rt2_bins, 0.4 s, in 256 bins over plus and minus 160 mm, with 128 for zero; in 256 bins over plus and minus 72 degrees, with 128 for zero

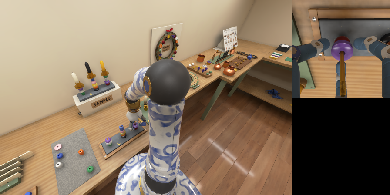R 369 -86 61, 1 0 -100, 50 87 0, 44, tips 0 -29 146, 26 15 146, -26 15 146. Base. Camera 6 101 682, 58 -43 -69, -60 -80 0

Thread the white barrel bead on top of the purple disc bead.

0 128 131 180 128 128 128 184 128 130 128 127 127 128 130 127 128 128 128 128
